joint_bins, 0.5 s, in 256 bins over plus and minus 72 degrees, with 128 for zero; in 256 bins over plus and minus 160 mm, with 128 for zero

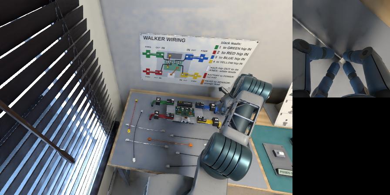R joints 15 8 63 65 0 52 74, 676 -243 24, 0 0 -100, -13 -99 0, 31, tips 0 -32 149, 18 0 157, 0 18 158, -18 0 157. Torso joints 578. Base. Camera 17 178 806, 65 13 -75, 19 -98 0

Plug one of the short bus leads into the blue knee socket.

128 128 129 127 128 128 128 34 128 134 124 128 128 128 128 128 128 128 128 128 128 128 128 128
